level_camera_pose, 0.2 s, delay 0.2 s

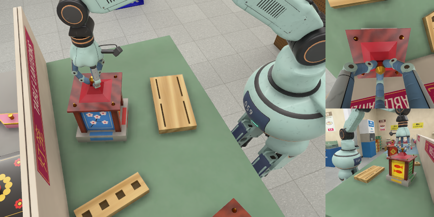R -216 608 598, -1 100 -2, -48 -2 -88, 15, tips 0 -15 143, 14 8 145, -13 8 144. Base. Camera 1630, 0 78 62, 100 -1 0
R446652400499600498452498412015t500500500i500500500m500500500 B500500500

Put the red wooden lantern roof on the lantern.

R446653400498600499452498412020t500497500i503502500m497502500
